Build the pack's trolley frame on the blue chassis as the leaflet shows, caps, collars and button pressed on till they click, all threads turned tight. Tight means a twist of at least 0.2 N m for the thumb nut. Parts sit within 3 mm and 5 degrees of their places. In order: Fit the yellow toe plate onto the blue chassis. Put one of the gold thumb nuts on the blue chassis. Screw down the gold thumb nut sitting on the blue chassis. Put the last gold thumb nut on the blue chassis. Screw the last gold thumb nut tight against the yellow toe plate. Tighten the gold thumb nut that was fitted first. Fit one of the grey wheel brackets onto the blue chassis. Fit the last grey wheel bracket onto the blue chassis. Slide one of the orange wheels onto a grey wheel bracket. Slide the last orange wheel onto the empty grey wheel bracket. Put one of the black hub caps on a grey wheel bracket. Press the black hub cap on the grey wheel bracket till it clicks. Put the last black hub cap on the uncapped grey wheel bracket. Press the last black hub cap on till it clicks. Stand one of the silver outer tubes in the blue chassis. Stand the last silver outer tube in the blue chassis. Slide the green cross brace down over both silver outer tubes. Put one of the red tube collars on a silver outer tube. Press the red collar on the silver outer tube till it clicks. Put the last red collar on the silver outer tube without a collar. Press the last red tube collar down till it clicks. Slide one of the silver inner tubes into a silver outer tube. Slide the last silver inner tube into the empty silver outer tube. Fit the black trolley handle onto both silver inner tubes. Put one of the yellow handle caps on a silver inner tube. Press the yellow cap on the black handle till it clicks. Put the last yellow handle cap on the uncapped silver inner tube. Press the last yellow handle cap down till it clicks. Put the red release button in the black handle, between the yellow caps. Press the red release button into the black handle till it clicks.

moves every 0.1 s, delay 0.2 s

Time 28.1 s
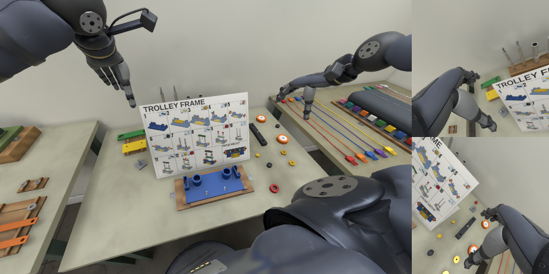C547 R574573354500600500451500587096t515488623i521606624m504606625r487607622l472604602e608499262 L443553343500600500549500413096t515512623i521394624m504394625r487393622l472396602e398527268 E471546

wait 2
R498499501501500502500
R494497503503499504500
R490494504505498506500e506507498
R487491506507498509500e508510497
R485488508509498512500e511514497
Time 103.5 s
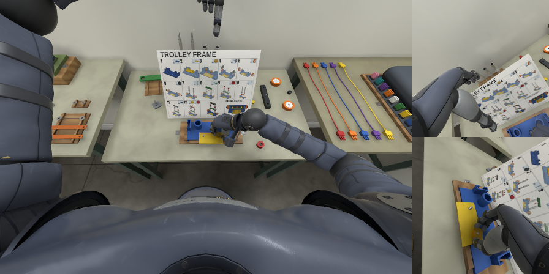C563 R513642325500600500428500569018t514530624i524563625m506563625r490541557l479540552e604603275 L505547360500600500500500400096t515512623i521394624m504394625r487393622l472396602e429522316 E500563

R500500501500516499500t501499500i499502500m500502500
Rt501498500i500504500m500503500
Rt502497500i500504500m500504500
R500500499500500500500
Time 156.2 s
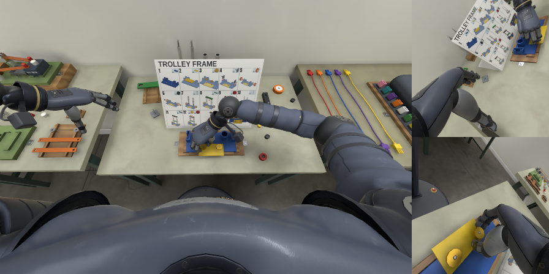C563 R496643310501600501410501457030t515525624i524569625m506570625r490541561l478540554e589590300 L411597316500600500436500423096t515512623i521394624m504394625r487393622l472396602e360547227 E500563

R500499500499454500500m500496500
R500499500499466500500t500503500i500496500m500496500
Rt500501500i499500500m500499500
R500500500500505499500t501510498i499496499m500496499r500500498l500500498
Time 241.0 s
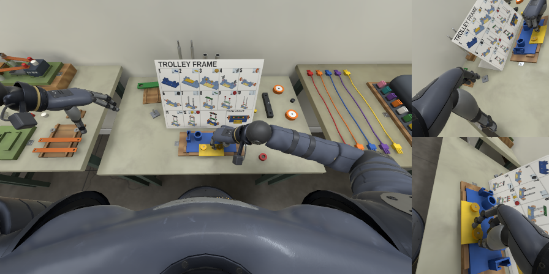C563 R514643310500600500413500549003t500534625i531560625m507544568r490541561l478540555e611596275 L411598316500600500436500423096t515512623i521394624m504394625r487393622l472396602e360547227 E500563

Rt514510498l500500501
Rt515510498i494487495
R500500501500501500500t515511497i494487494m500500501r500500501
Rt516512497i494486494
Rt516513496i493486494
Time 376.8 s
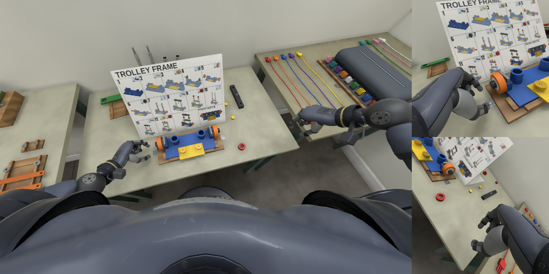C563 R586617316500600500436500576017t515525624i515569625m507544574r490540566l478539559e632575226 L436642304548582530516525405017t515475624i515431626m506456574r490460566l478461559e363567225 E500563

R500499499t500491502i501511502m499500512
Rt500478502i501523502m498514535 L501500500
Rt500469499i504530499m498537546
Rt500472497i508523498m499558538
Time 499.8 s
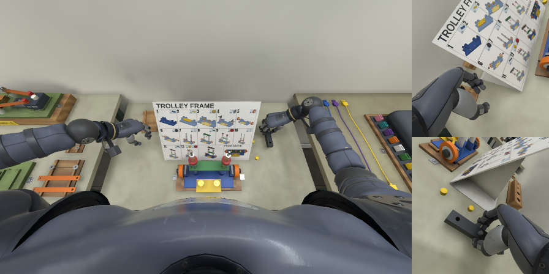C563 R579662339500600500400500500020t515529624i523564625m506564625r490541557l479540552e607606265 L431637316500600499436500423028t515474624i524431626m507432625r490460566l479461560e361555250 E500563

R500474500r499501499l500501499
R500471500
R499475500
R500485500
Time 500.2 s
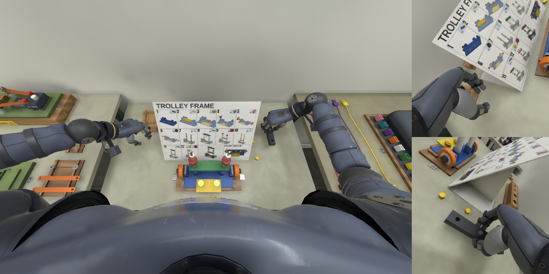C563 R579655339500600500400500500020t515529624i523564625m506564625r490542556l478541551e608605265 L431637316500600499436500423028t515474624i524431626m507432625r490460566l479461560e361555250 E500563

hold
R500499500
hold
hold
Re506494500
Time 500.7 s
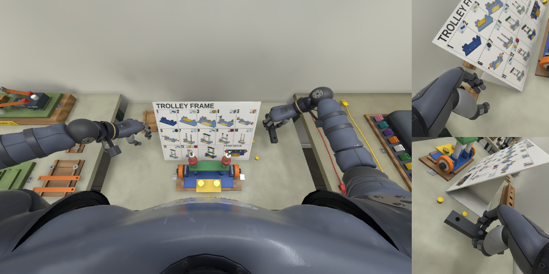C563 R579650339500600500400500500020t515529624i523564625m506564625r490542556l478542551e610603265 L431637316500600499436500423028t515474624i524431626m507432625r490460566l479461560e361555250 E500563

Re513486501
Re515482502
Re514481502
Re513481503
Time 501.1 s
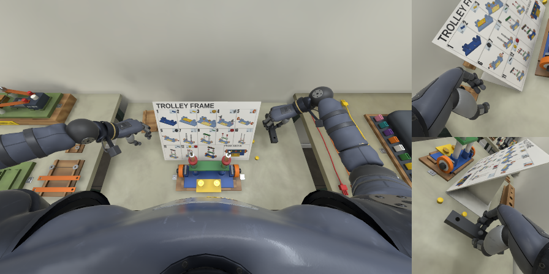C563 R579650339500600500400500500020t515529624i523564625m506564625r490542556l478542551e613600265 L431637316500600499436500423028t515474624i524431626m507432625r490460566l479461560e361555250 E500563

hold
hold
R501492492505497501500
R501483484510493501500e519486477
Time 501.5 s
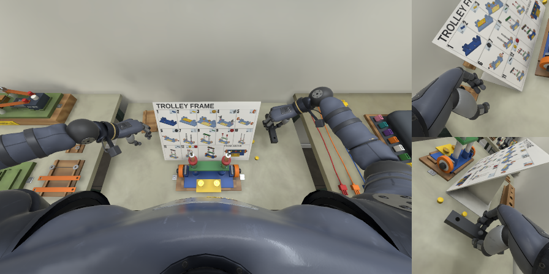C563 R579650339500600500400500500020t515529624i523564625m506564625r490542556l478542551e618594266 L431637316500600499436500423028t515474624i524431626m507432625r490460566l479461560e361555250 E500563

R502477479514491501500
R502475478515491503500
R501473477514490504500
R500473478514490505500
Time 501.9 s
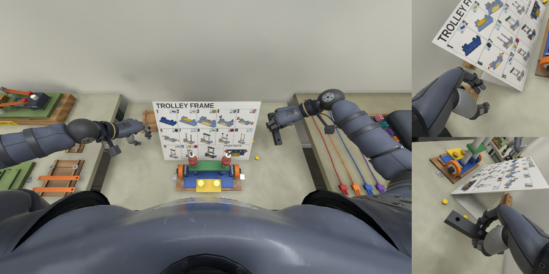C563 R580642333497599516401499489020t515529624i523564625m506564625r490542556l478542551e624588258 L431637316500600499436500423028t515474624i524431626m507432625r490460566l479461560e361555250 E500563

R499472479514490506500
R498472479513490506500
R497473482512491507500
R495474485510492507500e505481480
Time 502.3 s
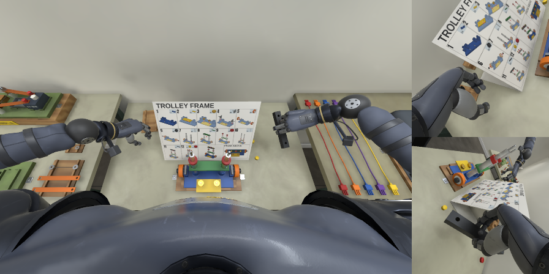C563 R579630324486592536404496474020t515529624i523564625m506564625r490542556l478542551e633575245 L431637316500600499436500423028t515474624i524431626m507432625r490460566l479461560e361555250 E500563

R493474486509492508500e498507477
R492470484510491510500e493522474
R489465484510490511500
R484461486509490511500
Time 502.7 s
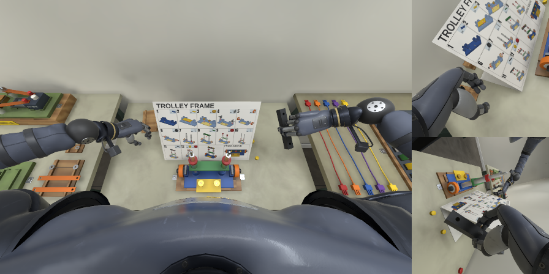C563 R576618317471583547408490461020t515529624i523564625m506564625r490542556l478542551e635567235 L431637316501600499436500423028t515474624i524431626m507432625r490460566l479461560e361555250 E500563

R477460489507490512500
R471461492506490512500e500501506
R467463495504490511500e504493515
R464466497502491509500e506487522
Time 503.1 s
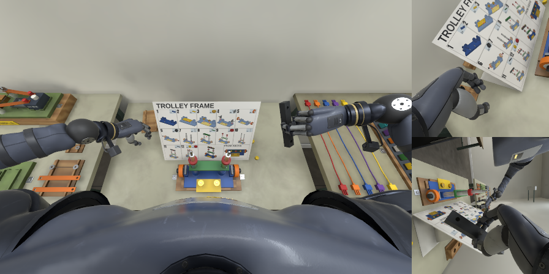C563 R568603312453572551417482448020t515529624i523564625m506564625r490542556l478542551e632576229 L431637316500600500436500423028t515474624i524431626m507432625r490460566l479461560e361555250 E500563

R463470499502492507500
R466476500501493505500
R470480500500494504500e500496526
R470482500500494503500e492522528
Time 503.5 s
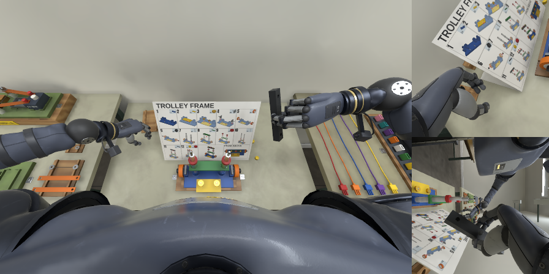C563 R551586310436561546429474435020t515529624i523564625m506564625r490542556l478542551e634570237 L431637316500600500436500423028t515474624i524431626m507432625r490460566l479461560e361555250 E500563

R466483501500493503500e484538536
R463483501500492502500e479535544
R457483501500490499500e475526554
R452484499500488497500e469518562
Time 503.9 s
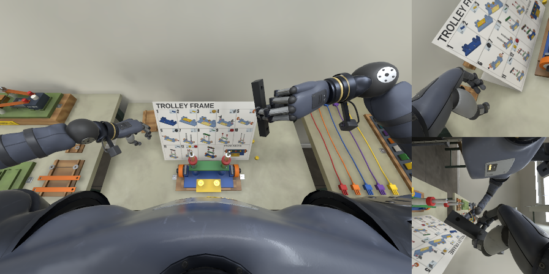C563 R536578310429559539437471428020t515529624i523564625m506564625r490542556l478542551e631576251 L431637316500600500436500423028t515474624i524431626m507432625r490460566l479461560e361555250 E500563

R452488497500486494500
R455492496500485492500
R462496494499486490500
R469500492499487489500
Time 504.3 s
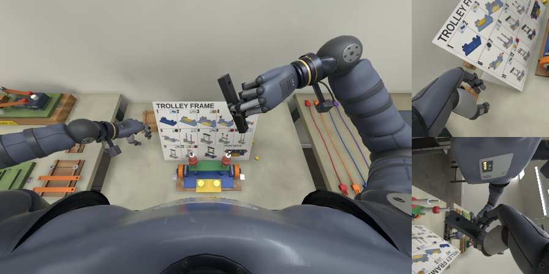C563 R518573309427563526448474419020t515529624i523564625m506564625r490542556l478542551e618585276 L431637316500600499436500423028t515474624i524431626m507432625r490460566l479461560e361555250 E500563

R476504491500487488500
R480507490500487487500
R484509490500488487500
R488510489500489487500
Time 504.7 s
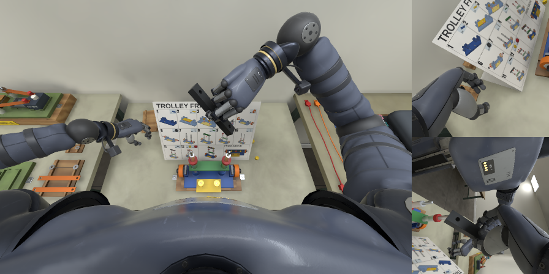C563 R503574305436577509464481409020t515529624i523564625m506564625r490542556l478542551e602583297 L431637316500600500436500423028t515474624i524431626m507432625r490460566l479461560e361555250 E500563

R491511489501489486500e478486519
R493512488501489485500e481481518
R496513488501490485500e481482516
R498514488501491485500
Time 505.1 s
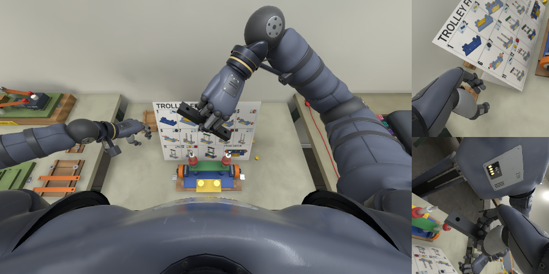C563 R499580300453588500477488403020t515529624i523564625m506564625r490542556l478542551e590578307 L431637316500600500436500423028t515474624i524431626m507432625r490460566l479461560e361555250 E500563

R499515487501491485500
R500515487501491485500
R502516486502491484500
R504517486503492484500
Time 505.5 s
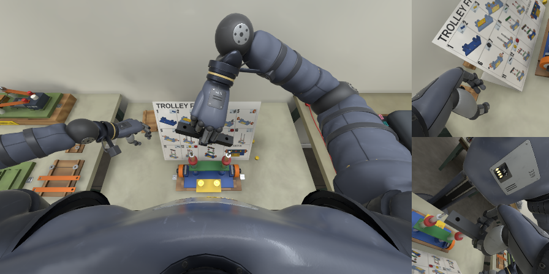C563 R499586294475597496489493401020t515529624i523564625m506564625r490542556l478542551e582572313 L431637316500600499436500423028t515474624i524431626m507432625r490460566l479461560e361555250 E500563

R504515488502493486500
R503512490502494489500e488492505
R502507494501497494500e494489504
hold
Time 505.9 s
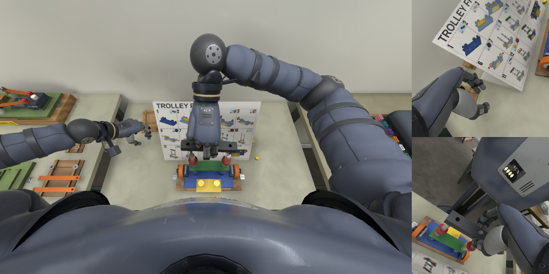C563 R501594289497600498500498400020t515529624i523564625m506564625r490542556l478542551e573570316 L431637316500600500436500423028t515474624i524431626m507432625r490460566l479461560e361555250 E500563

hold
R501499500500500500500
hold
R501502500500501500500
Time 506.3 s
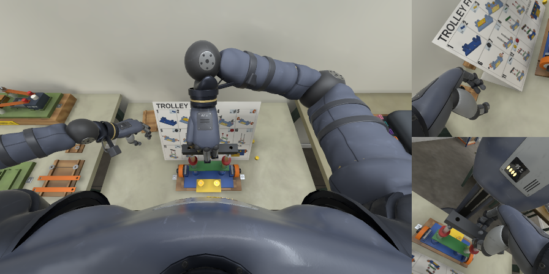C563 R502595288501600498502498400020t515529624i523564625m506564625r490542556l478542551e572568317 L431637316500600499436500423028t515474624i524431626m507432625r490460566l479461560e361555250 E500563

R501504499501502500500
R501503499
R501502500
R500503500
R500504500
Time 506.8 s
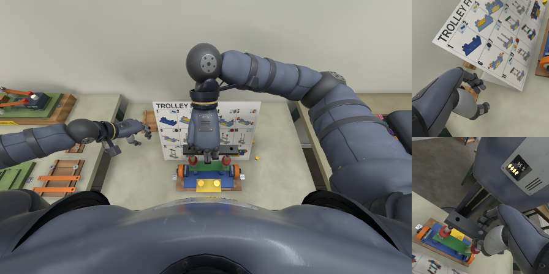C563 R502596288501600499500499400020t515529624i523564625m506564625r490542556l478542551e573568316 L431637316500600500436500423028t515474624i524431626m507432625r490460566l479461560e361555250 E500563

R500505500
R500505500
R500505500
R500505500
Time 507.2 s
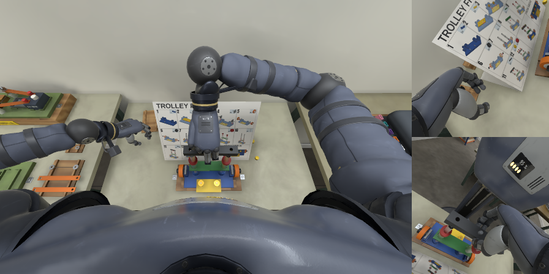C563 R502597288501600499500499400020t515529624i523564625m506564625r490542556l478542551e573569316 L431637316500600500436500423028t515474624i524431626m507432625r490460566l479461560e361555250 E500563

R500506499
R500506499
R500505500
R500505500
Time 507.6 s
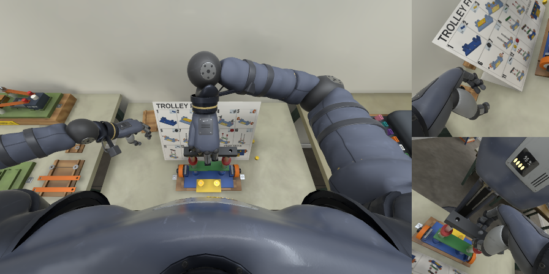C563 R502600288501600499500499400020t515529624i523564625m506564625r490542556l478542551e573571316 L431637316500600499436500423028t515474624i524431626m507432625r490460566l479461560e361555250 E500563

R500505500
R500505500
R500505500
R501504500
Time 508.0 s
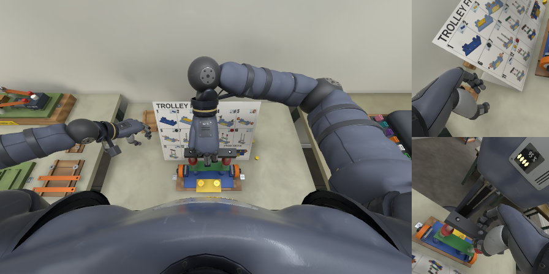C563 R502602288501600499500499400020t515529624i523564625m506564625r490542556l478542551e573572315 L431637316500600500436500423028t515474624i524431626m507432625r490460566l479461560e361555250 E500563

hold
hold
Rt503524491i499488496m499488495r500501500
R500500500500501500500t501511497i499494498m500495498
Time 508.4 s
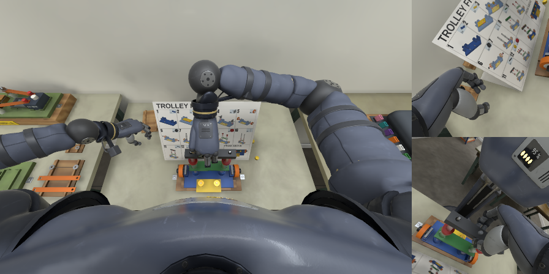C563 R502604288501600499500499400020t515529624i523564625m506564625r490542556l478542551e574573315 L431637316500600499436500423028t515474624i524431626m507432625r490460566l479461560e361555250 E500563

Rt500499500i500501500m500501500r500499500
R500500500500501500500t500498500i500502500m500502500r500499500
Rt500498500i500503500m500503500
R500498500t500497500i500504500m500504500
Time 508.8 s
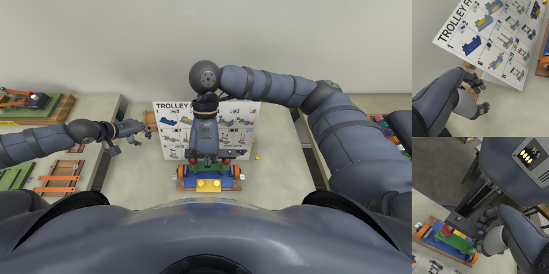C563 R502604288501600499499499400023t515527624i523565625m506565625r490542556l478542551e574573315 L431637316500600500436500423028t515474624i524431626m507432625r490460566l479461560e361555250 E500563

R500489500t500493500i500507500m500506500r500499502l500499501
R500480500t500494500i500505500m500505500r500499506l501498505
R500477500500499500500r500499505l500499504
R500480499t500499500i500501500m500502500l501498504
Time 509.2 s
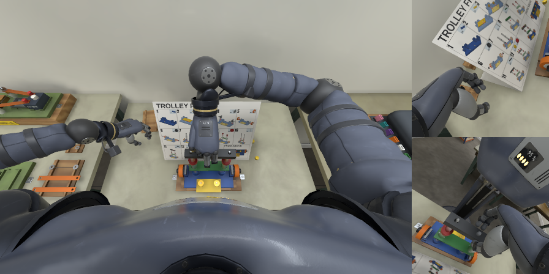C563 R502603288501600499499499400031t515524624i524570625m506570625r490541557l478542551e574572315 L431637316500600499436500423028t515474624i524431626m507432625r490460566l479461560e361555250 E500563

R500488499r500500502l501498503
R500496500r500500502l501499503
Rr500500502
Rr500500502
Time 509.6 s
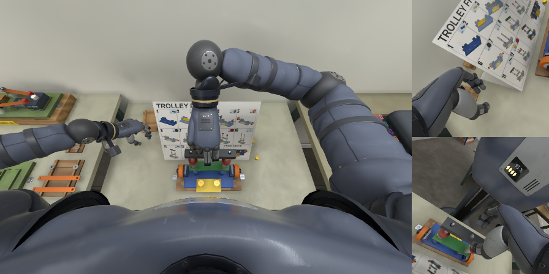C563 R502594288501600499500499400038t515520624i524573625m506573625r490540562l479538557e572568317 L431637316500600500436500423028t515474624i524431626m507432625r490460566l479461560e361555250 E500563

Ri500501500r500500502l500500501
Rt500497501i499505501m500496498
Rt500487502i497516502m499483488
Rt500476501i495526501m499471468
Rt500473498i494526497m500476458r500500501l500500501
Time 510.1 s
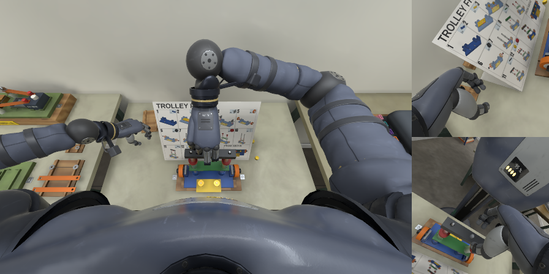C563 R502594288501600499499499400040t515518625i523576626m506571624r490540565l479539559e572568317 L431637316500600500436500423028t515474624i524431626m507432625r490460566l479461560e361555250 E500563

Rt500480497i494516496m501488464
hold
Ri498505498m501500492
hold
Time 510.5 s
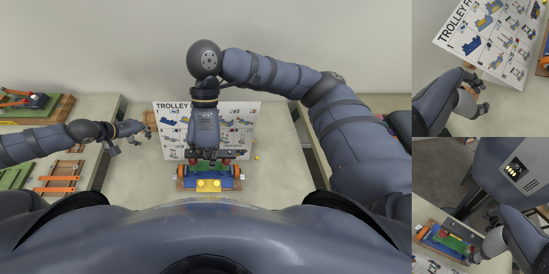C563 R502594288501600499499499400067t515490624i516601625m506544579r490540566l478539560e572568317 L431637316500600500436500423028t515474624i524431626m507432625r490460566l479461560e361555250 E500563

R502499500t501503501i500497500
R511496504499506500500t500511501i500488500
R521493509499513501500
R528493511498516501500t500513500i500494499e542496487
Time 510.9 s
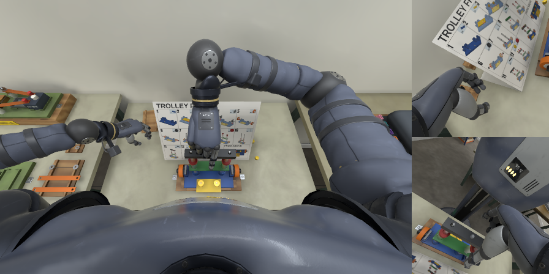C563 R503594288501600499499499400067t515489623i515598626m506544574r490540566l478539560e573568317 L431637316501600500436500423028t515474624i524431626m507432625r490460566l479461560e361555250 E500563

R532495511497518501500t500511500i500492499e546496482
R532498512497518500500t500513500i500488500
R532501512497518500500t500513500i500488500
R533505512497518500500t500511500i500488500
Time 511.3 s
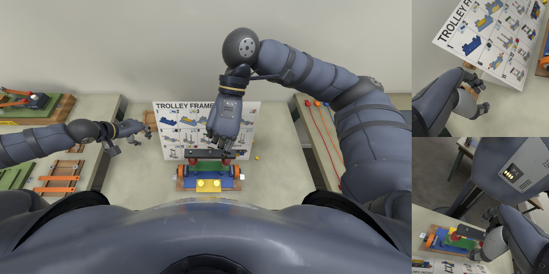C563 R513592292499600496477496403048t515503624i515589625m506544574r490540566l478539560e589567311 L431637316500600499436500423028t515474624i524431626m507432625r490460566l479461560e361555250 E500563

R534508512497518499500t500510500i500495500
R535511512497518499500t500508500i500495500
R535514513497518499500t500501500i500496500
R535519514496518499500t501509498i501486497m500500498r500500498l501501498
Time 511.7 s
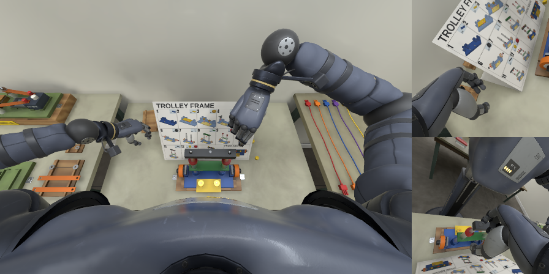C563 R527593297498600492451492413026t515517624i515574625m506544574r490540566l478539560e608568299 L431637316501600500436500423028t515474624i524431626m507432625r490460566l479461560e361555250 E500563

R535522515496518498500t500502500i500497500m499500500r500501500l501500500e526496467
R535525515496517497500t501513498i501490498m500500498r500500498l501500498
R535528516497517497500t499498501i499506501m500500501r500500501l500500501
R535531517497518497500m500500501
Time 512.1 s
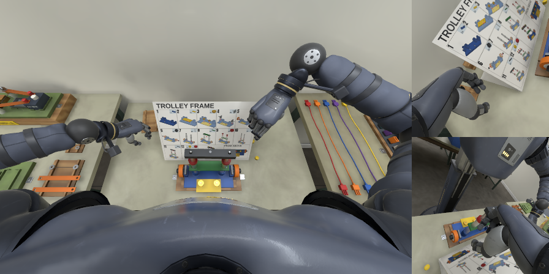C563 R545603304497599486427488433015t515525624i516566625m506543573r490541565l479539559e621567283 L431637316500600500436500423028t515474624i524431626m507432625r490460566l479461560e361555250 E500563

R534533518496518497500
R531536518496517497500t500497500
R529538519497517496500
R526539520497517495500
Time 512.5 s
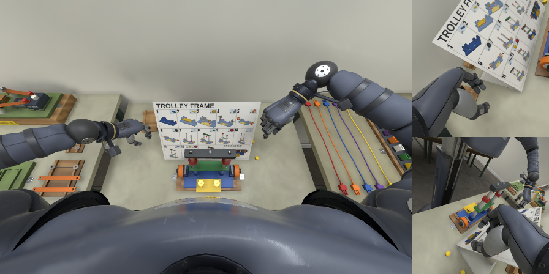C563 R560617311496598481411488455018t515524624i515570625m506543574r490540566l479539560e627567273 L431637316500600500436500423028t515474624i524431626m507432625r490460566l479461560e361555250 E500563

R522540520497517495500
R517541520497517496500e496509503
R511540520497518496500
R504539520498518495500
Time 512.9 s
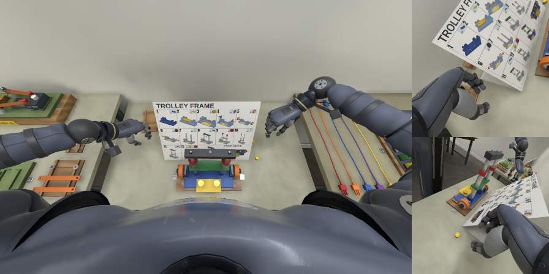C563 R570634320497597476402492481019t515523624i515570625m506543574r490540566l479539560e627571271 L431637316500600500436500423028t515474624i524431626m507432625r490460566l479461560e361555250 E500563

R496538518498518496500
R486536515499518497500
R478533513500517497500
R476524509501513498500
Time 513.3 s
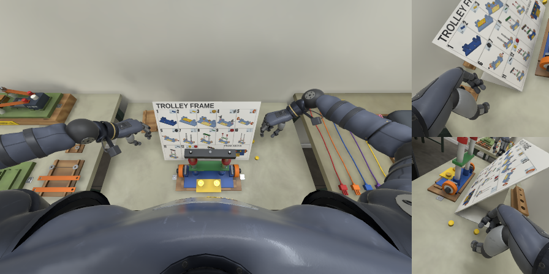C563 R571651328496596473400498508019t515523624i515570625m506543574r490540566l479539560e624577274 L431637316500600500436500423028t515474624i524431626m507432625r490460566l479461560e361555250 E500563

R479514505502508499500
R488506502502504500500
hold
hold
